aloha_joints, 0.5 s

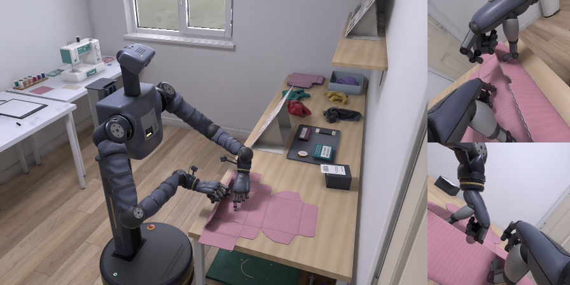R joints 36 33 -84 119 -35 -81 87, 492 -58 67, 61 2 -79, 79 4 61, 27, tips 17 18 106, 16 77 108, 6 44 74, -10 40 66, -22 39 60. L joints 44 21 -51 81 69 -69 -44, 532 25 12, 2 0 -100, -12 99 0, 73, tips 15 13 123, 15 -106 124, 6 -44 75, -10 -40 66, -21 -39 60. Torso joints 661. Base. Camera 906 -1247 1085, -31 81 -50, 93 36 -1
[0.760, 0.361, -0.897, 1.414, 1.206, -1.201, -0.771, 0.76, 0.015, 0.013, 0.123, 0.015, -0.106, 0.124, 0.006, -0.044, 0.075, -0.010, -0.040, 0.066, -0.021, -0.039, 0.060, 0.636, 0.573, -1.458, 2.069, -0.606, -1.414, 1.523, 0.28, 0.017, 0.018, 0.106, 0.016, 0.077, 0.108, 0.006, 0.044, 0.074, -0.010, 0.040, 0.066, -0.022, 0.039, 0.060, 0.661, 0.000, 0.000, 0.000]

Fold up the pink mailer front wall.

[0.749, 0.351, -0.899, 1.371, 1.216, -1.188, -0.802, 0.60, 0.016, 0.001, 0.126, 0.015, -0.109, 0.122, 0.006, -0.044, 0.075, -0.010, -0.040, 0.066, -0.021, -0.039, 0.060, 0.662, 0.557, -1.467, 1.975, -0.623, -1.352, 1.578, 0.28, 0.016, 0.018, 0.106, 0.016, 0.077, 0.108, 0.006, 0.043, 0.074, -0.010, 0.040, 0.067, -0.021, 0.039, 0.060, 0.660, 0.000, 0.000, 0.000]
